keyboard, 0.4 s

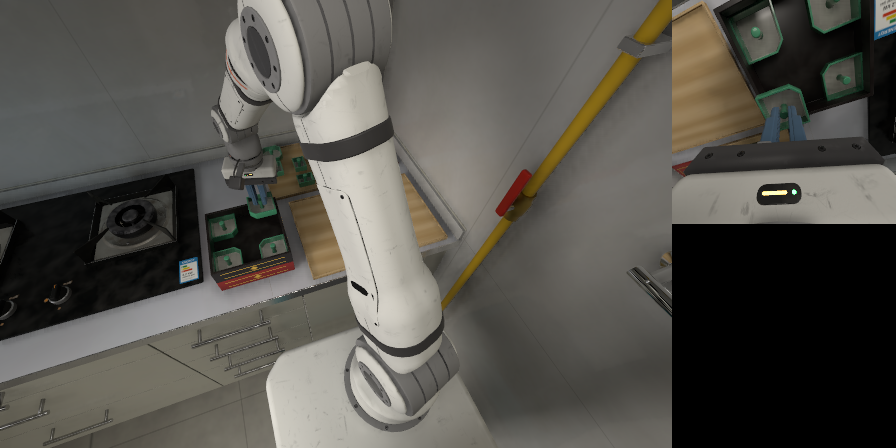R -189 557 493, 0 100 1, -100 0 -6, 11. Base. Camera 688, 0 80 60, 100 0 0

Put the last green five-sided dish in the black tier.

> a1 f4 s2 x5
